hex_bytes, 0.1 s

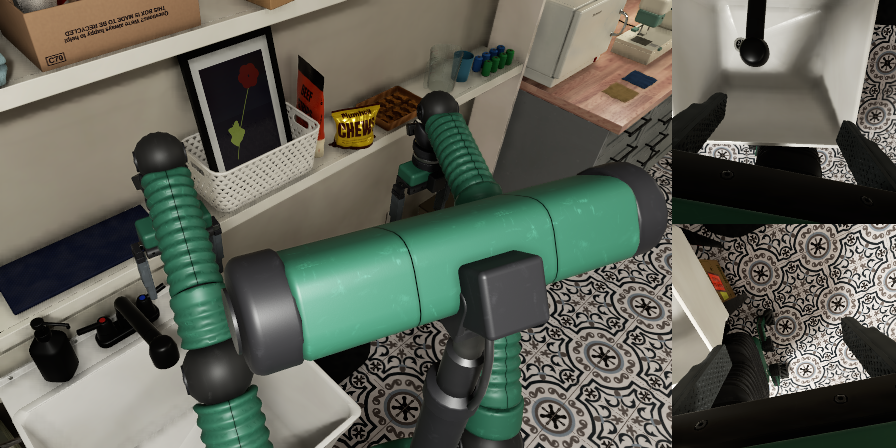R 212 798 885, 0 100 0, 85 0 53, 110. L -231 749 649, 0 100 0, 85 0 53, 110. Base. Camera 1034, 3 68 73, 100 -5 0

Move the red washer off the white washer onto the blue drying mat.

8007F77FD8008008000008017F77FF80080080000082A68F760
